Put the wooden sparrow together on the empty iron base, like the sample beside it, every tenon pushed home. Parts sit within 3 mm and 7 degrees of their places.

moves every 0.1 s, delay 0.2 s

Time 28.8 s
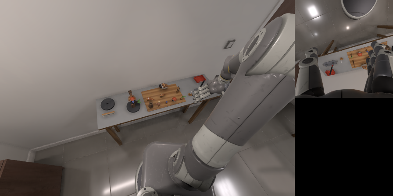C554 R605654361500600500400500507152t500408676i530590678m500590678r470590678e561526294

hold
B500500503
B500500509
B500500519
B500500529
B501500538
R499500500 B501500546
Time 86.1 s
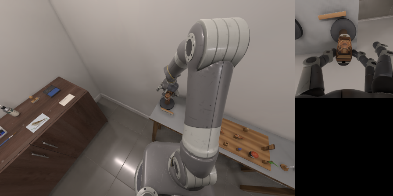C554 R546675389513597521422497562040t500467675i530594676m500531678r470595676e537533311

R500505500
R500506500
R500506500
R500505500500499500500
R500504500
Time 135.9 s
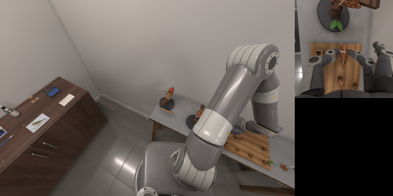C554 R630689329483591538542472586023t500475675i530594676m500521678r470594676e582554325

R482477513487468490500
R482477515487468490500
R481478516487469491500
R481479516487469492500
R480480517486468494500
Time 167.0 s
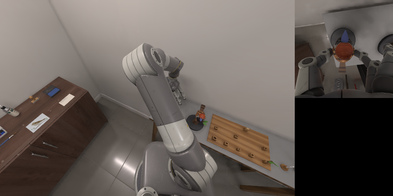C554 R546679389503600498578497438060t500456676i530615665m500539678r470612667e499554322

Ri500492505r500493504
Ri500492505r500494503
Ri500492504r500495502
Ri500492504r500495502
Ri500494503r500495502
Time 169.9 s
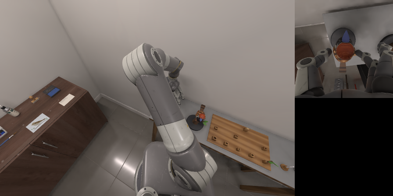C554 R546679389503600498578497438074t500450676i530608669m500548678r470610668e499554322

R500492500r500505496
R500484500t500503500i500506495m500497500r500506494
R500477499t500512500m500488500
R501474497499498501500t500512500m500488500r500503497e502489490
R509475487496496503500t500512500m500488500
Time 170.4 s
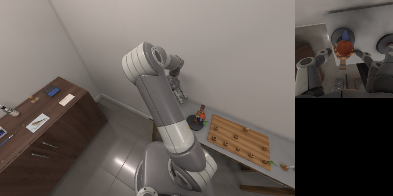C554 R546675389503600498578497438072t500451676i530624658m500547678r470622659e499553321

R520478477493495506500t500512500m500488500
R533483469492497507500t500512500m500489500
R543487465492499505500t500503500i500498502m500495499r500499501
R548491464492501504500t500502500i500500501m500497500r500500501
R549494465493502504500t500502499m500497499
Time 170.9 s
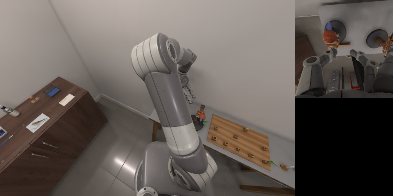C554 R556663378495599489582498443036t500469676i530625657m500528678r470625657e506545317

R550498465493502503500t500505499i500497503m500493499r500497503
R550500465494503502500t500501500i500499500m500499500r500499500
R549501466495504502500t500503499i500499500m500496499r500499500e524505515
R550503466496503502500t500501501i500503497m500503501r500503497e526507516
R551505466497503501500e529508515
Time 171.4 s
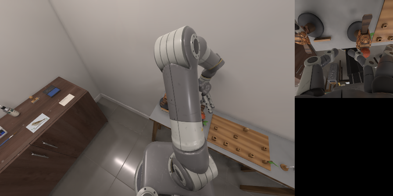C554 R583661358488597478580496440028t500471675i530621660m500523677r470621660e522543322

R550505466497503501500i500505496r500505496e530509514
R549506466498503501500i500505496r500505496e532510514
R549507467498502500500
R550508466498502500500r500501499
R549508466r500501499
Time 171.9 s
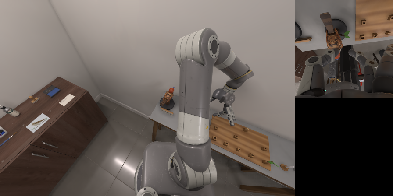C554 R611664339484595474576496435030t500472676i530623658m500525678r470624658e539547330

R549508465r500502498
R549509465
R549510465
R549510465
R548510465
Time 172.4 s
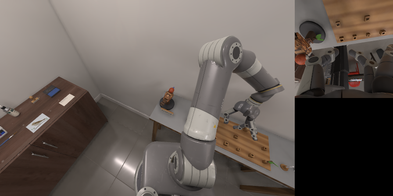C554 R638669319482595473575495434030t500472676i530623658m500525678r470623659e561554334

R548510465500499499500
R548511465501498499500e541521493
R548512466501498498500e540521490
R548512465501498497500e540520486
R548512465501498497500
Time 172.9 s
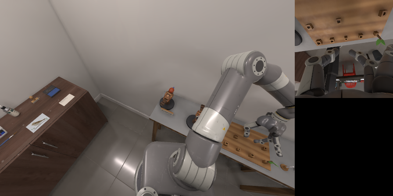C554 R664675299483595474576496435030t500472676i530623658m500525678r470623659e586565331

R547513466502498497500
R544513468502497497500
R536512474501498497500
R526511481501498497500
R514511489
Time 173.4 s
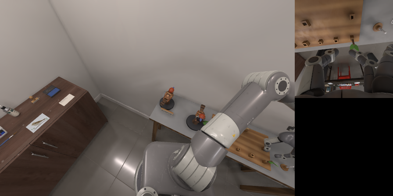C554 R689682280486596475579495438030t500472676i530623658m500525678r470623659e608576320

R505511495
R501507499
hold
hold
hold
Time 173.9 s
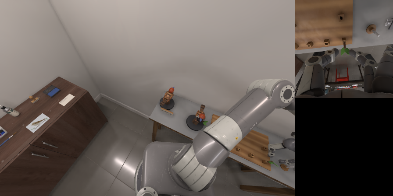C554 R695687276489596476579494439030t500472676i530623658m500525678r470623659e615582316

hold
R501511498
R501523495
R500527494
R499524495
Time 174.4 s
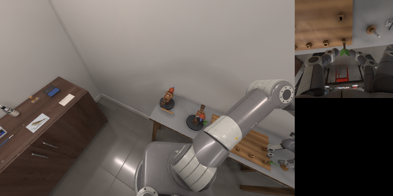C554 R695690275489596476579494439030t500472676i530623658m500525678r470623659e615583316

R498517496
R498510497
R499504498
hold
hold
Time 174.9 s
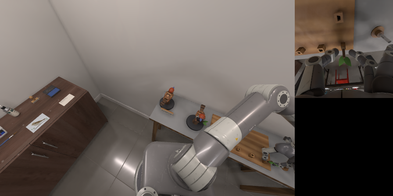C554 R695700273489596476579494439030t500472676i530623658m500525678r470623659e618589316

Rt500505500m500495500r500502498
Rt500506500
Rt500506500m500495500
Rt500506500m500495500
Rt500506500m500495500
Rt500506500m500494500
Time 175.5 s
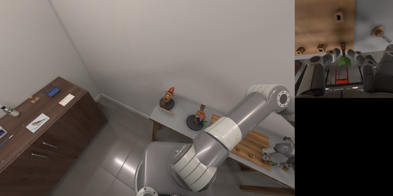C554 R694700273489596476579494439020t500477676i530623658m500521678r470622659e618589316

Rt500506500m500494500
Rt500506500m500494500
Rt500506500m500494500
Rt500503499i500501499m500495498r500502498
Rt500505497i500497502m500491495r500498501
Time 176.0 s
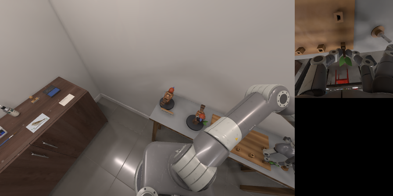C554 R694700273489596476579494439006t500485677i530623658m500514679r470622659e618589316

R500501500i500493506m500490495r500494505
R500500500t500508497i500491507m500489496r500492506
R500497500i500493505r500494505
R500495500i500494504r500496503
R500491500i500493504r500498501
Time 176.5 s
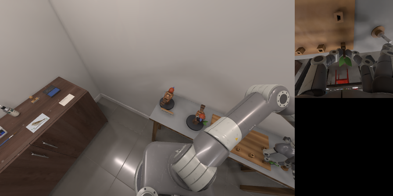C554 R694700273489596476579494439004t500485676i530616664m500513678r470615665e618589316

R500488500i500493504
R499486500i500493504
R499487500i500493504r500496502
R500492500i500494503r500495503
R500497500i500495502r500494503
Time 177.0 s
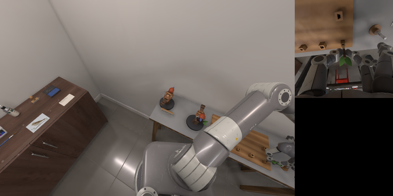C554 R694695273489596476579494440004t500486676i530604672m500513679r470608670e617586316

Ri500496502r500495503
Ri500496502r500496502
Rr500496502
R497497502500502499500
R494493506499504498500
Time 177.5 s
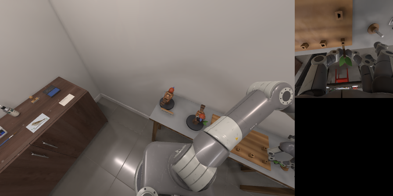C554 R694692273489596476579494439004t500486676i530597676m500513679r470601674e616584316

R486491514497508496500r500498501
R478491522495513494500
R470490530493517492500
R465488534492520490500
R462488536492520489500
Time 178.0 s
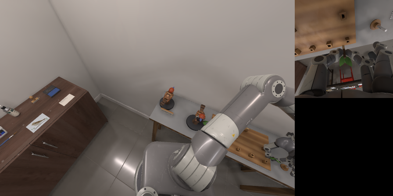C554 R689689278492596473570487430004t500486676i530595677m500513679r470597676e609581323

R461488537493520488500
R460488536494519487500
R460488536494519487500
R460488535494518487500
R460488535495517486500
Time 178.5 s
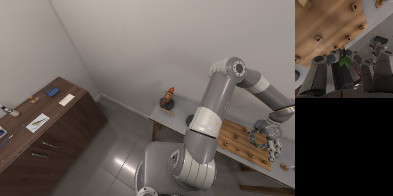C554 R668683298501593463534464413004t500486676i530595677m500513679r470597676e580578342

R459488534496516485500
R458487533496515485500e435513511
R458487533496515485500
R458487533497515484500
R458487532498514484500
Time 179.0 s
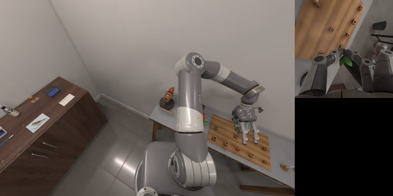C554 R648676315512588454497454411004t500486676i530595677m500513679r470597676e544581352

R457487531498513484500
R456488531498512484500
R456488531499512484500
R455489530500512484500
R454490529500511484500
